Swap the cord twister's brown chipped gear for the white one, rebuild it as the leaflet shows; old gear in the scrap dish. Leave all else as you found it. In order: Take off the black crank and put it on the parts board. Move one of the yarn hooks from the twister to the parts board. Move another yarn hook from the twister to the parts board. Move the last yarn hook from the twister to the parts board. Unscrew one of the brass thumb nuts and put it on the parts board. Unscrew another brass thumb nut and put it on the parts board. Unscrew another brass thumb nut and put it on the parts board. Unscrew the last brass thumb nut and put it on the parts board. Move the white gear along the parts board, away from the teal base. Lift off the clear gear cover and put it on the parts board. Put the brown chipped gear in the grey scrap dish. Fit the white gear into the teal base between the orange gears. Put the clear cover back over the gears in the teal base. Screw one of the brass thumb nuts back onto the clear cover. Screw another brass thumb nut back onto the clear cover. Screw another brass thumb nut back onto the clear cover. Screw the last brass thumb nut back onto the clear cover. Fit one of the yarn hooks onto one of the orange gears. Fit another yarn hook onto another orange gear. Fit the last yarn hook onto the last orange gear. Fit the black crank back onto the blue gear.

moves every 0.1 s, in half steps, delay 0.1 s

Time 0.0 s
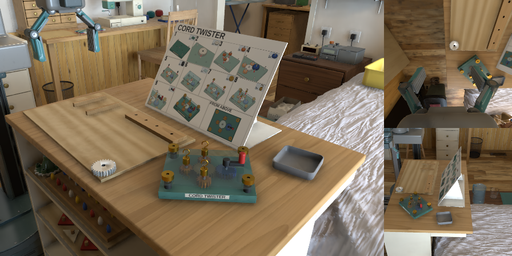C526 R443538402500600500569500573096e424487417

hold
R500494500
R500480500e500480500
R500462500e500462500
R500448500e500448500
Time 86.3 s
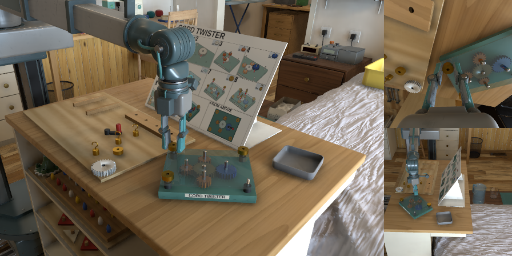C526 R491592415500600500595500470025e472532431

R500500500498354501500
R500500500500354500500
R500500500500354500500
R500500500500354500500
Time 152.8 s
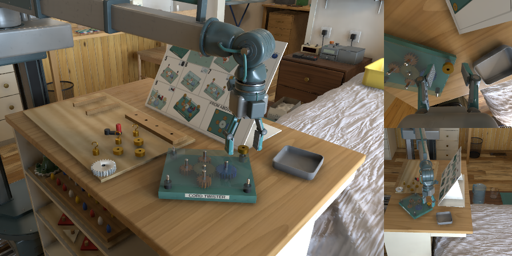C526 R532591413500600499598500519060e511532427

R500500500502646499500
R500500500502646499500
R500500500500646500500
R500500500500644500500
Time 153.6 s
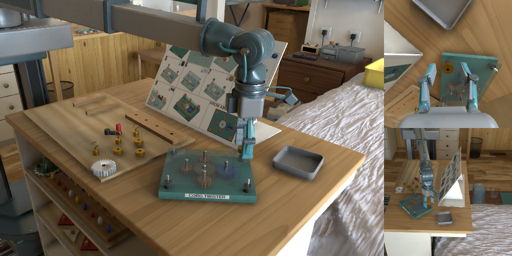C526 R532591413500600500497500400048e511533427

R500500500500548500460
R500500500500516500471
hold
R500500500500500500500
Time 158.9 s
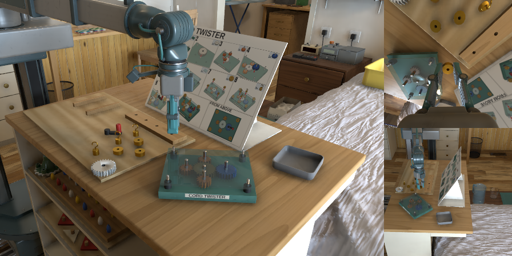C526 R489586428500600499514500599023e468527443

R464572513501554502500
R485568505500524500500
R496550501500508500515
R498526501
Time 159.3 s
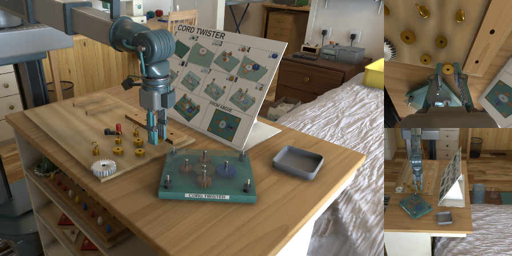C526 R480597431500600500554500584023e460536446

R500510500500500500500
hold
hold
hold
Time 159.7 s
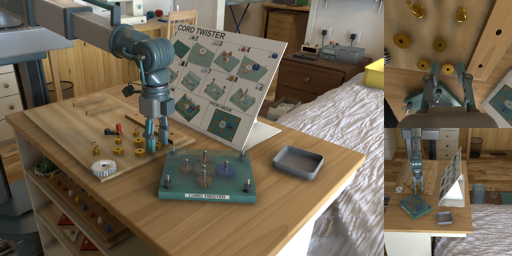C526 R480600431500600500555500584038e460539446

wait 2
R500472500
R497444497500504500506
R476426479500526500500
R450432456500550500515
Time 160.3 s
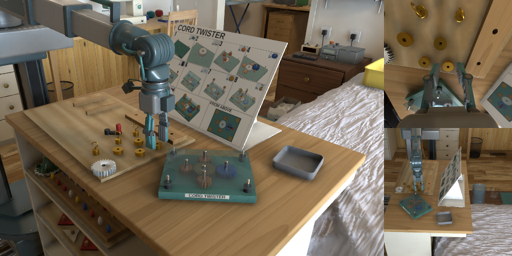C526 R480596431500600500555500583038e460536446

R427456432500576500500
R413482421500592500515
R405500413500602500500
R405504413500602500508
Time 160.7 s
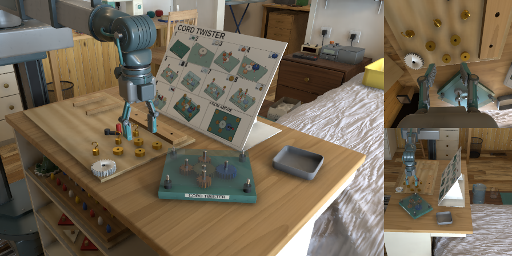C526 R469587421500600500584500555058e450528437

R418506425500588500500
R435504442500568500500
R463502467498540501500
R482500485498518501500
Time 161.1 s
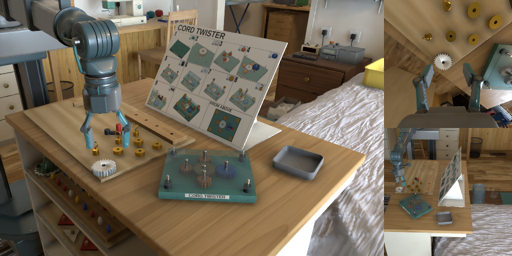C526 R454588407501600500600499503066e437529426

hold
R500500500
hold
R502504499
R500516500
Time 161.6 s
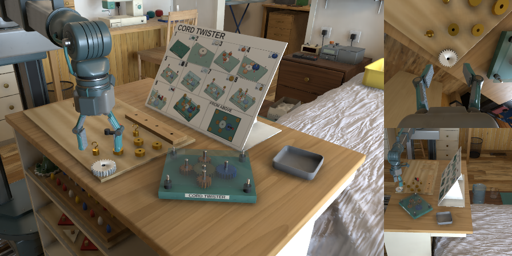C526 R452588405500600500600500495066e435529424

R500534500501502502500
R501550502
R501558502
R500550500
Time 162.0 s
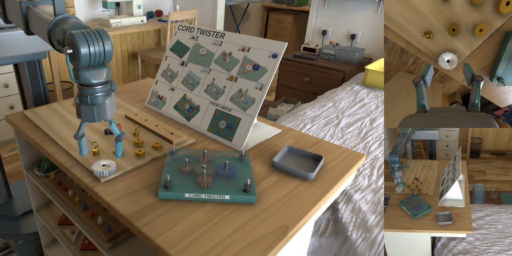C526 R452593405500600500600500494066e436533424

R500538500
R500520500
R500510500
hold
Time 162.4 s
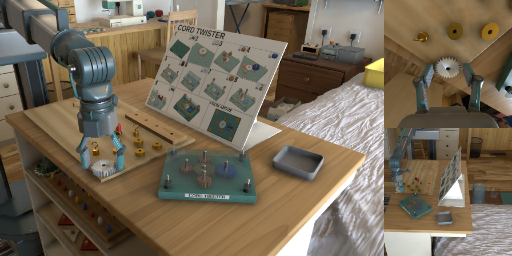C526 R452600405499600500600501494066e436539424

R500502500500500500460
R500500500500500500460
R500500500500500500460
R500500500500500500460
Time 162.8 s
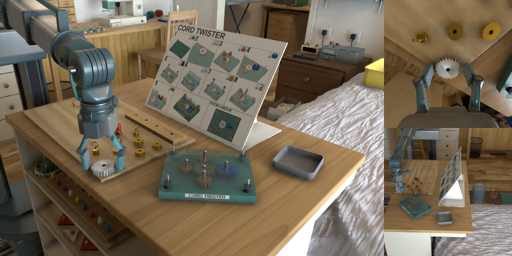C526 R452601405499600500600501494065e436540424

R500500500500500500460
R500500500500500500490
R500500500500500500490
R500500500500500500490
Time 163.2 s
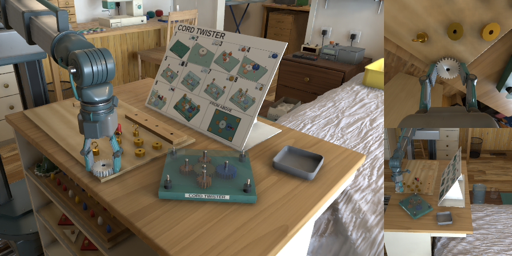C526 R452601405499600500600501494049e436540424

hold
hold
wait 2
R500476500
R499448503
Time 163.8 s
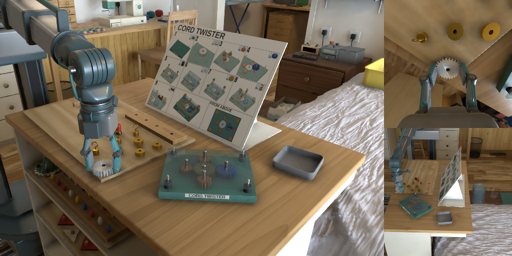C526 R452600405499600500600501494049e436540424

R489422517
R475416537
R457440564
R441468586
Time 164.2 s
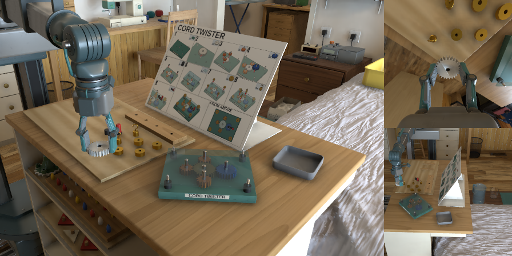C526 R449588409500600500600500494049e434530427

R434490600
R430500601
R435516597
R441536586502500499500
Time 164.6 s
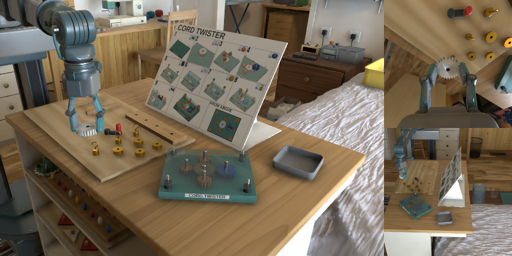C526 R437586427500600500600500494049e422526443

R460560561
R478574533
R493566511
R499548503500500500517
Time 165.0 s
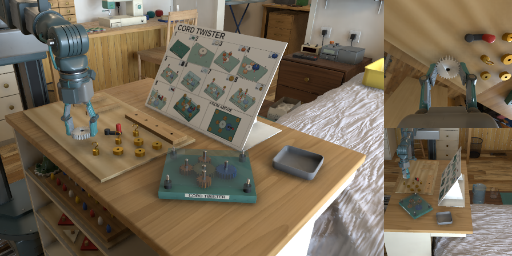C526 R431596437500600500600500494049e414534454

R500524500
hold
R500502500
hold
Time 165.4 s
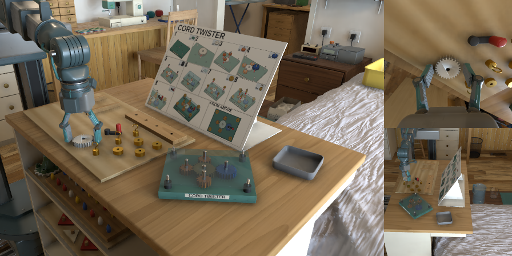C526 R431601437500600500600500494066e414539455

hold
R500472500
R501444497501504497496
R513424489506522487500
R527424480511544477492
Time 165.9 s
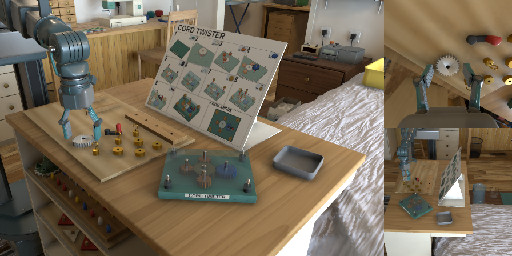C526 R431596437500600500600500493066e414535455

R541444471518564468500
R545468465525574463496
R548484462531578461500
R549490459535578462496
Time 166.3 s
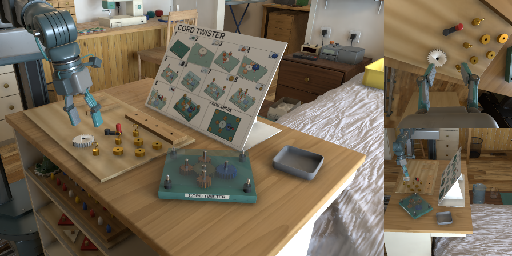C526 R437586432518598507591486460054e410527448

R550492461539578465500
R550492461543576466496
R548492462546574467500
R548490462550572467496
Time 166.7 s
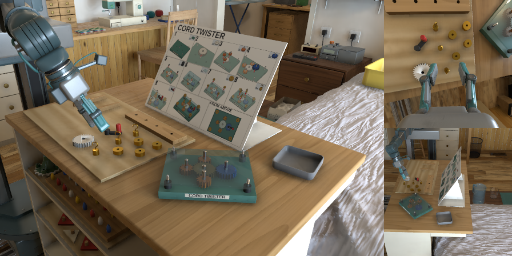C526 R445584426541590513562482424048e406531438

R546490462553572471500
R548490462556568472496
R546492462560566470500
R545492461562564472496
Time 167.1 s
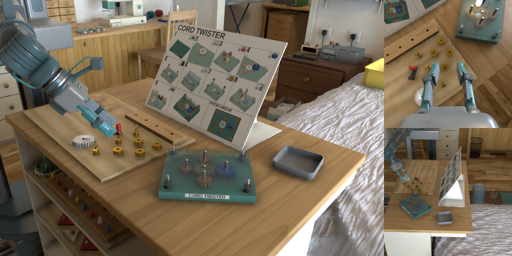C526 R454582419566573515515506401037e403537431

R545492461567560472500
R546492462568558472496
R544494463571556473500
R542494464571552473497
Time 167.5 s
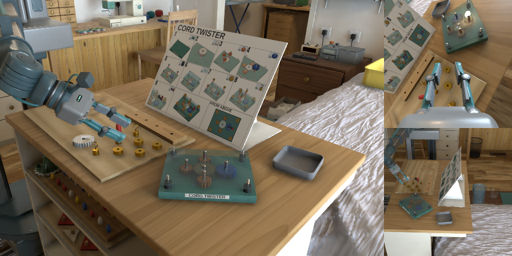C526 R463581412583555512483545413028e403545426

R539498465574550474500
R537500466575546473500
R532506472577544473500
R527512475575540473497
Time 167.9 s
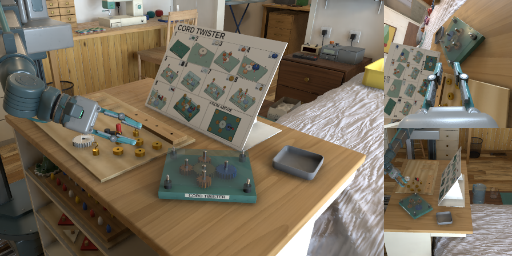C526 R470580405593536505471582450025e404553423

R519516483567534479500
R511518490553524483500
R505512496533514491500
hold
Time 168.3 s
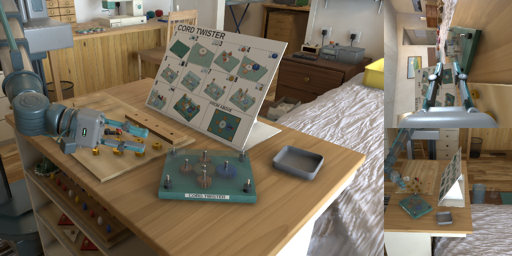C526 R474583402597522497478597494022e406562424

hold
hold
R506522500499500496497
R515544499499500490494
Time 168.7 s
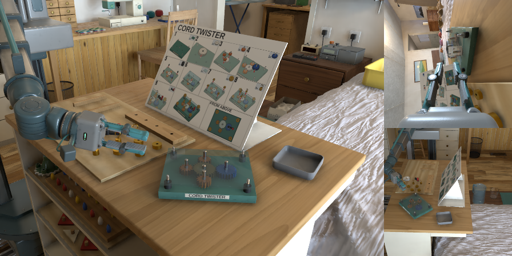C526 R474584402598521495479598501022e406564424

R521562499499500485500
R525564500499500485500
R529548498499500490500
R531528498500500494500
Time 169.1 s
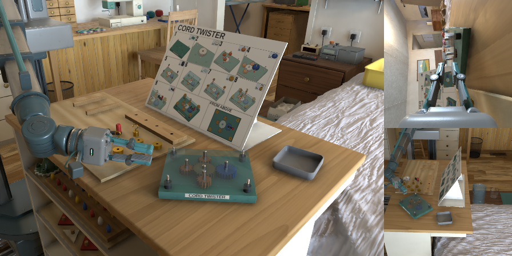C526 R477593402599514495487599501016e408575424

R533512497
R532502499499500498500
R532500499
R529498498
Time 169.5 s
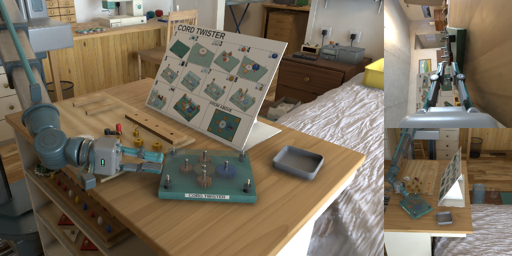C526 R483596401599510495490599500016e414580423

R518492498501500496500
R508486499499500492500
hold
R500492500
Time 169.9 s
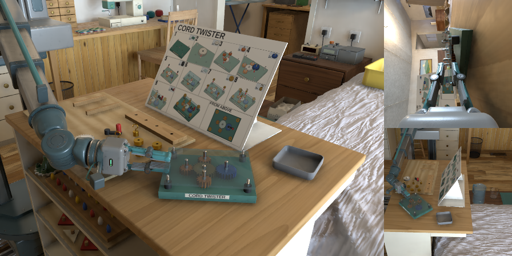C526 R487595401600508495492600500016e417580422

hold
R500498500500500500484
hold
hold
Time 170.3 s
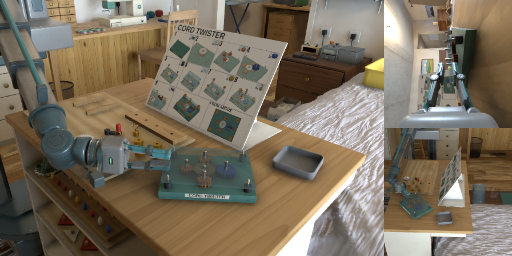C526 R487594401600507495493600500016e417580422

hold
hold
hold
hold
